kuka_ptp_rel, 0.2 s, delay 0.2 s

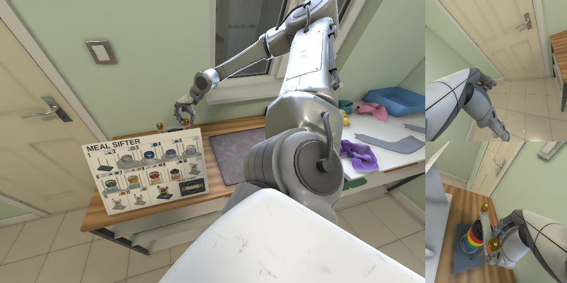R joints 118 95 -145 104 -64 19 171, 560 -427 203, 0 1 -100, 96 29 0, 40, tips 14 23 134, 26 78 135, 7 79 136, -11 44 70. L joints 14 81 20 132 80 -94 42, 490 449 372, 0 0 -100, -100 0 0, 104, tips 9 10 133, 25 -112 135, 6 -113 135, -11 -113 131. Torso joints 705. Base. Head -51 45. Camera 105 -63 626, 44 -55 -71, -78 -62 0

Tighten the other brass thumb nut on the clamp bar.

R: PTP_REL {A1 -9.20, A2 -1.19, A3 9.01, A4 -4.16, A5 13.35, A6 9.89, A7 -26.42}
R: GRIP(39.5)
L: PTP_REL {A1 -0.06, A2 -0.06, A3 0.02, A4 -0.08, A5 -0.04, A6 0.03, A7 -0.11}
